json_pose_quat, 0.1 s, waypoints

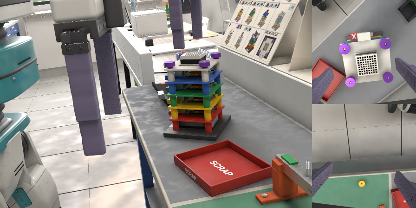R 403 -429 208, 0 0 -100, 0 100 0, 128. L 535 35 237, -1 0 -100, 35 93 0, 128. Base. Camera 510 -901 379, -7 95 -30, 99 4 -11
{"right": {"position": [0.403, -0.429, 0.208], "rotation": [0.000, 0.001, 1.000, 0.000], "gripper": 0.128}, "left": {"position": [0.535, 0.035, 0.237], "rotation": [0.003, -0.180, -0.984, 0.001], "gripper": 0.128}, "base": [0.000, 0.000, 0.000]}

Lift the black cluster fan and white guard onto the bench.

{"left": {"position": [0.539, 0.038, 0.237], "rotation": [-0.001, -0.184, -0.983, -0.001]}}
